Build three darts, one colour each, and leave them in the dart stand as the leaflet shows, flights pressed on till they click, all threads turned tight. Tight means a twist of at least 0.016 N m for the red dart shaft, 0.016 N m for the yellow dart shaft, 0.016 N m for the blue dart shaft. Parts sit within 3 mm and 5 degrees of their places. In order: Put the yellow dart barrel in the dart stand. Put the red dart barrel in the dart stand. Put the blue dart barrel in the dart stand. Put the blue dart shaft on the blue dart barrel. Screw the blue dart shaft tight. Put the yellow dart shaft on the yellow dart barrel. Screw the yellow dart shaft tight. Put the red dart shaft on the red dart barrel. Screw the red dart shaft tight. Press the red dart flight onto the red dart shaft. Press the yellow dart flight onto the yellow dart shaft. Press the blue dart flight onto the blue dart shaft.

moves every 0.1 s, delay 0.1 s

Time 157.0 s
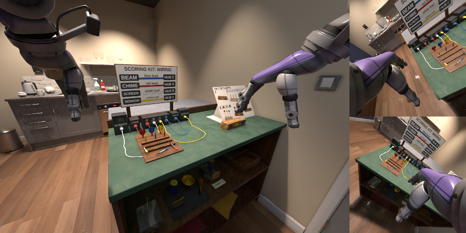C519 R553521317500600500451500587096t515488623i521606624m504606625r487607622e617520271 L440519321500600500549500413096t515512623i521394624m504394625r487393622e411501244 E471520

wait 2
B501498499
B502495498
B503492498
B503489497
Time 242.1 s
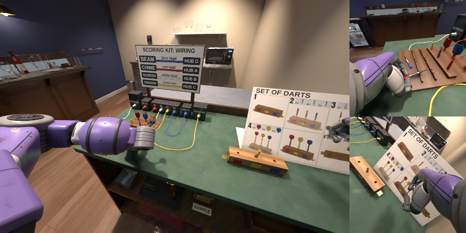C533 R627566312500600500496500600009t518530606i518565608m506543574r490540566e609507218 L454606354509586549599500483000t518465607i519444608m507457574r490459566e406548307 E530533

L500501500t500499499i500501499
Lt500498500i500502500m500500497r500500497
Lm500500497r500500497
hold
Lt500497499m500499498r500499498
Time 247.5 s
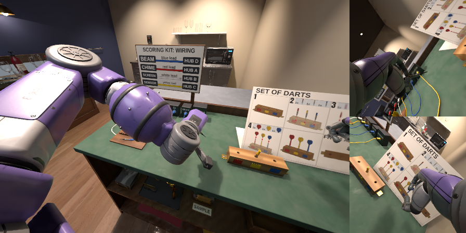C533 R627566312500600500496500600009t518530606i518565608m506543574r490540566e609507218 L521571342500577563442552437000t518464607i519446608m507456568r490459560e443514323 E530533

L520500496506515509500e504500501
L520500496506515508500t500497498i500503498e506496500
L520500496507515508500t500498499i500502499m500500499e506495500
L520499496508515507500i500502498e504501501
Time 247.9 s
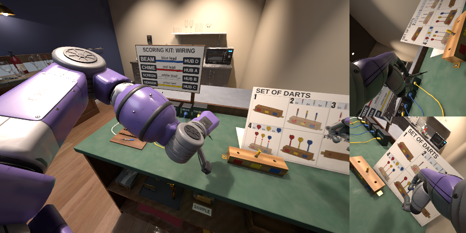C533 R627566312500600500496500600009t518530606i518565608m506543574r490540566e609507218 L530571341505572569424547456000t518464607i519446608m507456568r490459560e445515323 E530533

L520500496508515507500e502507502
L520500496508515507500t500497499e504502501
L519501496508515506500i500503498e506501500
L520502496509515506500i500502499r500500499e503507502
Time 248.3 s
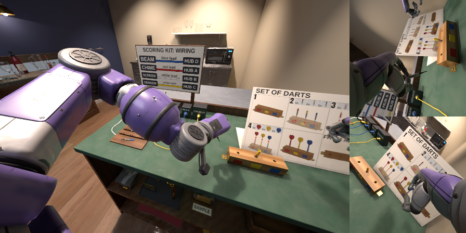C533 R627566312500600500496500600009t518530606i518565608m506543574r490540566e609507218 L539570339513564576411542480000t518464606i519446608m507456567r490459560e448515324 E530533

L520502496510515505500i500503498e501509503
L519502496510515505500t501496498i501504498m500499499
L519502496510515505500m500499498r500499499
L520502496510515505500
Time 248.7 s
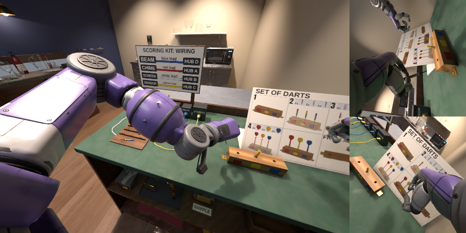C533 R627566312500600500496500600009t518530606i518565608m506543574r490540566e609507218 L548571338525554580407535506000t518464606i519446608m507456567r490459559e450518324 E530533

L520502496510515505500t500496498r500499499
L519502497510515505500i501505497m500500499r500499498e503507502
L519503497510516505500t500495497m500500498e502508502
L519504497510516505500
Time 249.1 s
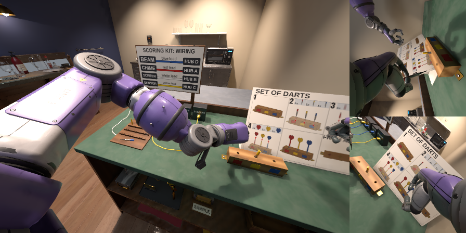C532 R627566312500600500496500600009t518530606i518565608m506543574r490540566e609507218 L557571336539545580408525531000t518464606i519446608m507455565r490457558e452519325 E530533

L520507497511515505500t500494497
L520516497510515505500r500500499
L517519498508513504500
L509512499505507502500
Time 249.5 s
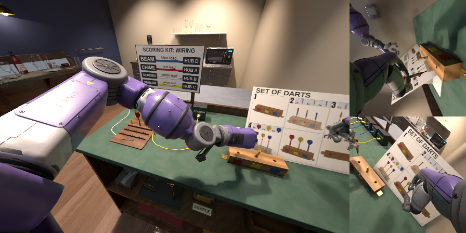C532 R627565312500600500496500600009t518530606i518565608m506543574r490540566e609507218 L566575335554536576417511554000t518464606i519446608m507455563r490457556e456521325 E530533

Lt500496499i500504498
Lt500498499i500503498m500500501r500501501
Lm500500502r500501503
L499502499499500501500m500501503
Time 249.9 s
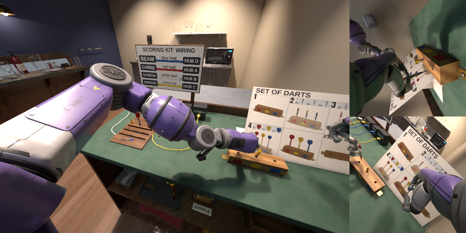C532 R627565312500600500496500600009t518530606i518565608m506543574r490540566e609507218 L568577334558533574420507559000t518464606i519446608m507455563r490457556e458524325 E530533

L498509497500501505500r500501503
L498515496500502507500
L499519497e507503500
L499520499m500500502
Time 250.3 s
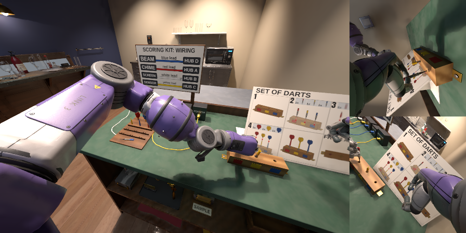C533 R627565312500600500496500600009t518530606i518565608m506543574r490540566e609507218 L568581333557537573421503561000t518464606i519446608m507456566r490459559e459523325 E530533

L500517500
L500514500
L500512500
L500509500
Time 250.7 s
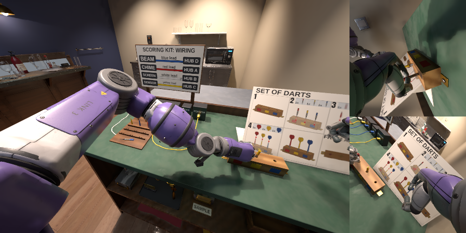C533 R627565312500600500496500600009t518530606i518565608m506543574r490540566e609507218 L568588333557538573421502561000t518464606i519446608m507457568r490459560e460528326 E530533

L500506499
hold
L500500500
hold
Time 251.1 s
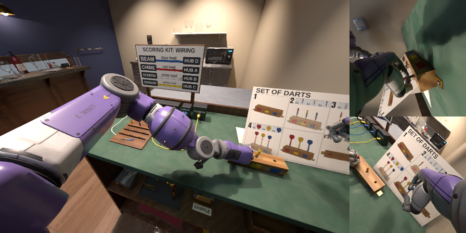C533 R627565312500600500496500600009t518530606i518565608m506543574r490540566e609507218 L568591333557537573421502561000t518464606i519446608m507456568r490459560e460530326 E530533

Lt500498499i500502499
Lt500499500i500501500
L500499500t500501500i500499500
Lt500502500i500498500
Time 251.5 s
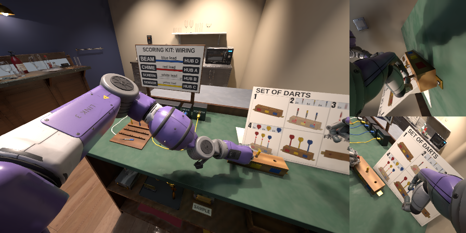C533 R627565312500600500496500600009t518530606i518565608m506543574r490540566e609507218 L568591333557538573421502561000t518464606i519446608m507456568r490459560e460530326 E530533

Lt500503500i500497499
Lt500506501i499493500m500500502r500500502
Lt499510501i498488500m500500504r500501504
Lt499513501i498484500m499500505r500501505
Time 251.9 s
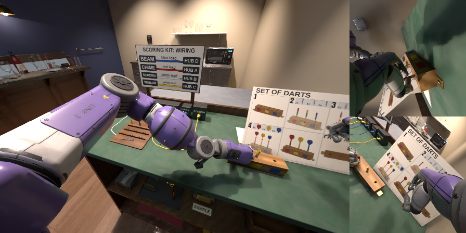C533 R627565312500600500496500600009t518530606i518565608m506543574r490540566e609507218 L568591333557538573421502561003t518468607i519442608m507456568r490459560e460530326 E530533

Lt498515504i498483501
Lt497516510i498483509r500500502
Lt498515514i499483517m500500501r500500501
Lt501518512i500486514r500500501
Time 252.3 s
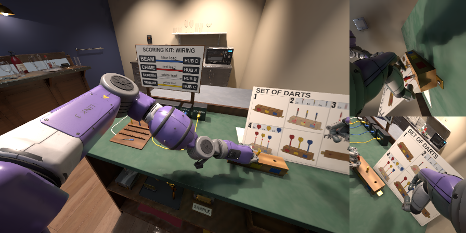C533 R627565312500600500496500600009t518530606i518565608m506543574r490540566e609507218 L568591333557538573421502561032t516485612i516421611m506457573r490460565e460530326 E530533

Lt503519507i500486507
Lt501515502i500489501
Lt499508499i500490498
Lt498504499
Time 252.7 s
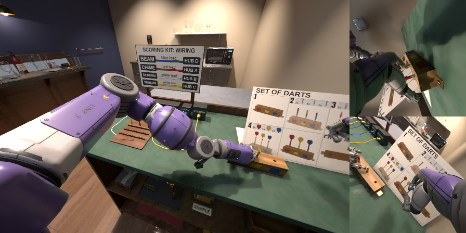C533 R627565312500600500496500600009t518530606i518565608m506543574r490540566e609507218 L568591333557538573421502561065t517508624i515400625m506457574r490460566e460530326 E530533

hold
hold
hold
hold
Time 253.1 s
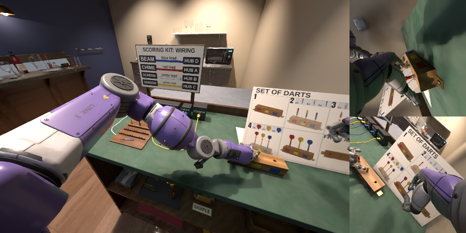C533 R627565312500600500496500600009t518530606i518565608m506543574r490540566e609507218 L568591333557538573421502561070t515512623i515398625m506457574r490460566e460530326 E530533

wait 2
L500498500
L499495499
L498490498
L497484496
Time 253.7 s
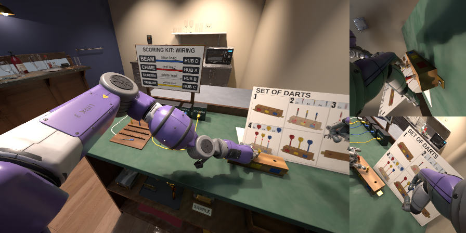C533 R627565312500600500496500600009t518530606i518565608m506543574r490540566e609507218 L567590333557538573421502561070t515512623i515398625m506457574r490460566e460529326 E530533

L495478495e496477498
L492471492
L486472492499498500500
L475481496495493501500
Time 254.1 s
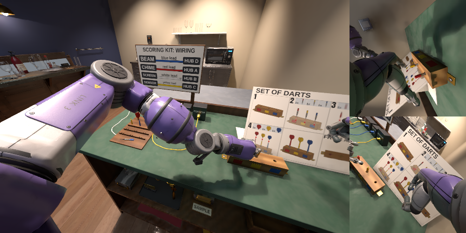C533 R627565312500600500496500600009t518530606i518565608m506543574r490540566e609507218 L565581330557537573421502561070t515512623i515398625m506457574r490460566e458521325 E530533

L466492502491490501500e467496498
L460499506489487500500e460507498
L457502508489486500500e459510496
L457504508489486501500e458512494
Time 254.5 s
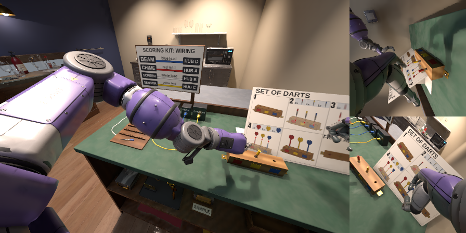C532 R627566312500600500496500600009t518530606i518565608m506543574r490540566e609507218 L552576331547546575413508549070t515512623i515398625m506457574r490460566e445518324 E530533

L459502508489486500500
L459504508489486500500e461511490
L458504509489486501500e461510487
L458503509489486501500e462508485
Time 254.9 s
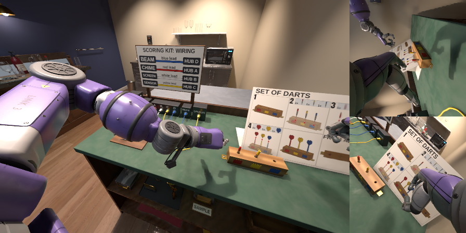C532 R627566312500600500496500600009t518530606i518565608m506543574r490540566e609507218 L533578334531558575405514529070t515512623i515398625m506457574r490460566e428522320 E530533

L459502509489486500500e463507482
L459503509489486500500e464508480
L459504509489486501500e466510478
L458504509489486501500e467513475
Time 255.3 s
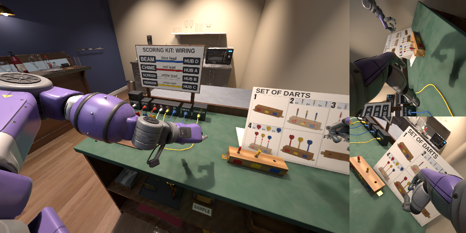C533 R627566312500600500496500600009t518530606i518565608m506543574r490540566e609507218 L515580337516571569402517506070t515512623i515398625m506457574r490460566e412526313 E530533

L458503509489486501500e470511475
L458503509489486501500e472509474
L457504509488486501500
L458504509488486500500
